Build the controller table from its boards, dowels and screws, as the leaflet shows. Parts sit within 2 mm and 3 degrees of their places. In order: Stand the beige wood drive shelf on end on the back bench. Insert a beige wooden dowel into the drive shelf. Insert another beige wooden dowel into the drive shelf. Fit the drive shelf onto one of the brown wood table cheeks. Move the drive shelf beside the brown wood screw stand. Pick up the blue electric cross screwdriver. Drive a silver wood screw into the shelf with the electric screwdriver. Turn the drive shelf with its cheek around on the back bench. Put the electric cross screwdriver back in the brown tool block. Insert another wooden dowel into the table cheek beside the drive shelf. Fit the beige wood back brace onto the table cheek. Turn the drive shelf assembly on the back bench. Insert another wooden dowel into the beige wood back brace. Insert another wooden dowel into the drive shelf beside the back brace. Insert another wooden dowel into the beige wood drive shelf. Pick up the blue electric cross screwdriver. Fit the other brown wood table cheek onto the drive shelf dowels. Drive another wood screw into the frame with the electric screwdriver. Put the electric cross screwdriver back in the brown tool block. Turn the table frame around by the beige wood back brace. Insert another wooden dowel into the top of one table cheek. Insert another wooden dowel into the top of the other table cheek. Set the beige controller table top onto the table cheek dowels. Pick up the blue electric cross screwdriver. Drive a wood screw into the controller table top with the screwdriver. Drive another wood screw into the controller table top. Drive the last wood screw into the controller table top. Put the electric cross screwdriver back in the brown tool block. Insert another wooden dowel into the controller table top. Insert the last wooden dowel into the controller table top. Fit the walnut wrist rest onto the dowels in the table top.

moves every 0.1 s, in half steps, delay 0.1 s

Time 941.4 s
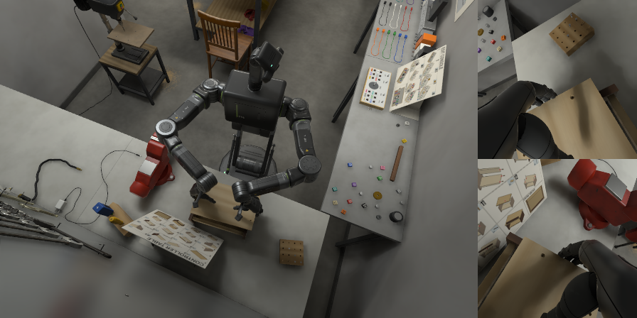C566 R453800333529594481412534533096t515488623i521605624m504607625r487607621l472604602e417740397 L507800317466594499408466520096t516512623i521395624m504394625r488393622l472396602e573740349

Li500513503
Ri500486503
hold
Rm500473501r501478503
Li499513503
hold
hold
Lm499528501
hold
Li499513503r500522504
Ri499487503
Rm500473500r500478503
Lr500522503
Ri498487503
hold
Li499513503
Lr499522503
hold
hold
Lr500522503
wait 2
Rm499473500
Lm500528500
Rr500479503
Ri499487503r500479503 Lr501522503
hold
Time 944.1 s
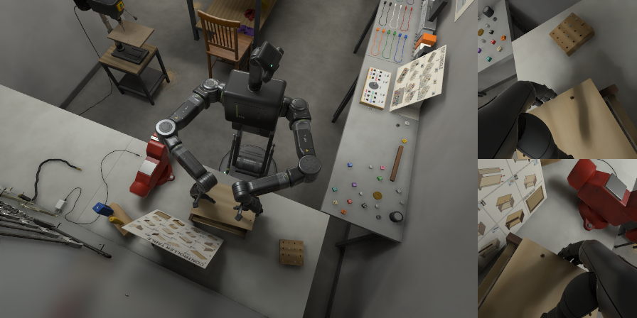C566 R453800333529594481412534533096t515488623i521605624m504606625r487607622l472604602e417740397 L507800317466594499408467520096t516512623i521395624m504394625r488393622l472396602e573740350

hold
Rm500473500
hold
Ri500487503 Lr500521503
hold
Lm500528500
hold
hold
hold
hold
hold
Rm500474500
hold
hold
hold
Lm500527500
hold
Ri499487503r501480503
Rm500474500
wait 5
Rr500480504
Rm500473501
hold
Rr500479503
